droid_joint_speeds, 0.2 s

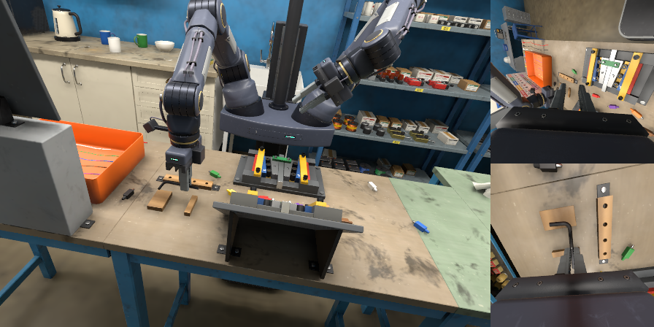R joints -6 56 -11 60 -11 64 -81, 622 -212 56, 0 1 -100, -100 7 0, 6. L joints 0 19 11 102 25 58 -3, 434 47 244, 0 -71 -71, 0 71 -71, 24. Torso joints 580. Base. Camera 1174 -26 487, -85 -6 -52, -14 99 10

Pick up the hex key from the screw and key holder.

[-0.23, -0.32, -0.25, 0.38, 0.55, -0.02, 1.05, 1.00, -0.01, -0.01, 0.00, -0.01, 0.00, 0.02, 0.01, 0.78, -0.006, 0.000, 0.000, 0.00]
